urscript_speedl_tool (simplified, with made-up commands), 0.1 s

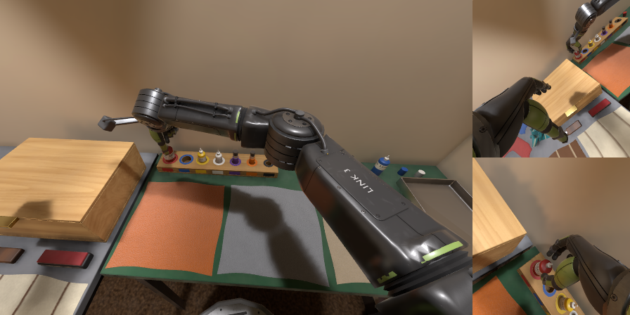R -227 404 457, 1 100 3, -35 -3 94, 38, tips 15 20 124, 24 73 125, 6 73 125, -10 40 66, -21 39 59. L -484 182 151, 0 100 -1, -21 -1 -98, 96, tips 15 12 123, 21 -106 124, 4 -106 125, -13 -107 122, -28 -104 102. Base. Head -8 45. Camera 494, 0 71 71, 100 0 0

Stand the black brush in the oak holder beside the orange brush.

right: speedl(in_tool([-0.060, -0.030, -0.121, 0.00, 0.00, 0.05]), a=5)
right: rq_move(165)
right: set_thumb([0.000, 0.013, 0.000])
right: set_index([0.000, -0.015, 0.001])
right: set_middle([0.000, 0.000, 0.000])
right: set_ring([0.000, 0.000, 0.000])
right: set_little([0.000, 0.000, 0.000])
left: speedl(in_tool([0.000, 0.000, 0.000, 0.00, 0.00, 0.00]), a=5)
left: rq_move(0)
left: set_thumb([0.000, 0.000, 0.000])
left: set_index([0.000, 0.000, 0.000])
left: set_middle([0.000, 0.000, 0.000])
left: set_ring([0.000, 0.000, 0.000])
left: set_little([0.000, 0.000, 0.000])
set_base([0.000, 0.000, 0.00])
set_head([0.00, 0.00])
